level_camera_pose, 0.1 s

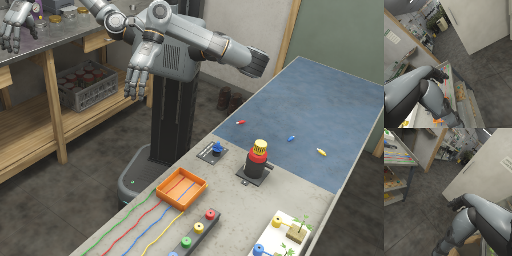R -521 598 1197, 0 100 0, -31 0 -95, 96, tips 17 -13 122, 29 106 123, 6 107 125, -18 107 121. L -105 604 990, 0 100 0, 31 0 95, 96, tips 17 13 122, 29 -106 123, 6 -107 125, -18 -107 121. Base. Camera 887, 6 60 79, 100 -10 0
R370650549500600500469500405096t500500500i500500500m500500500r500500500 L474651497500600500531500595096t500500500i500500500m500500500r500500500 B500500500

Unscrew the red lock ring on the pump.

B555500500
